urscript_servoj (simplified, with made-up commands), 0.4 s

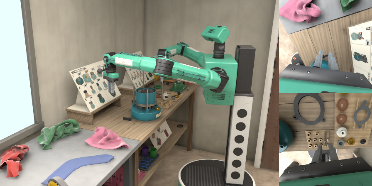R joints 106 53 -94 126 -77 92 80, 452 -215 974, -1 0 -100, -14 -99 1, 22. L joints 113 36 -111 66 109 -91 -105, 726 317 1028, 0 1 -100, 74 -67 0, 18. Torso joints 542. Base. Camera 256 2037 1570, 16 -94 -30, -99 -17 0
right: servoj([1.8460, 0.9322, -1.6433, 2.1911, -1.3498, 1.6021, 1.3955])
right: rq_move(204)
left: servoj([1.9679, 0.6201, -1.9377, 1.1511, 1.9008, -1.5862, -1.8280])
left: rq_move(214)
set_torso([0.542])
set_base([0.000, 0.000, 0.0000])

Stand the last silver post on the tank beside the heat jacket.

right: servoj([1.8279, 0.9360, -1.6524, 2.1993, -1.3757, 1.5866, 1.3979])
left: servoj([1.9673, 0.6186, -1.9374, 1.1498, 1.9006, -1.5864, -1.8275])
set_base([0.000, 0.000, 0.0001])
